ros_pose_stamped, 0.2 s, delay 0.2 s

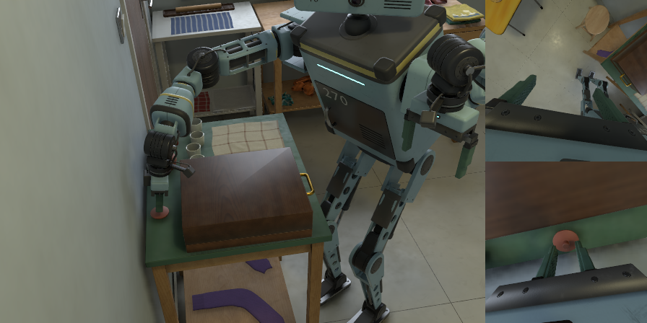R 662 -224 45, 14 -9 -99, 52 86 0, 34. L 354 416 404, 0 0 -100, 0 -100 0, 110. Base. Camera 1104 803 998, -47 -64 -60, -78 63 -6
right_pose: {position: {x: 0.6616, y: -0.2237, z: 0.0449}, orientation: {x: 0.267, y: 0.960, z: -0.024, w: 0.079}}
right_gripper: {position: 0.0343}
left_pose: {position: {x: 0.3539, y: 0.4159, z: 0.4042}, orientation: {x: -1.000, y: 0.000, z: 0.000, w: 0.000}}
left_gripper: {position: 0.1100}
base: {forward: 0.0000, left: 0.0000, turn_left: 0.000}

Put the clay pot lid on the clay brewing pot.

right_pose: {position: {x: 0.6638, y: -0.2260, z: 0.0284}, orientation: {x: 0.267, y: 0.960, z: -0.025, w: 0.080}}
left_pose: {position: {x: 0.3537, y: 0.4160, z: 0.4043}, orientation: {x: -1.000, y: 0.000, z: 0.000, w: 0.000}}
base: {forward: -0.0001, left: 0.0001, turn_left: 0.000}
